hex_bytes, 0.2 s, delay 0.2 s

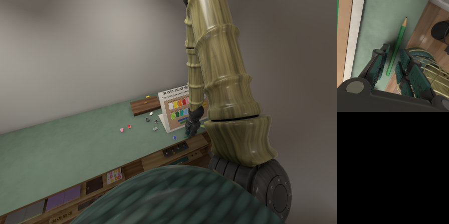R 156 704 435, 0 100 -1, 48 -1 -88, 25. Base. Head -33 48. Camera 726, 0 74 67, 100 0 0

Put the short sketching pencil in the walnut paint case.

7F8805800800800800FED800800800800800
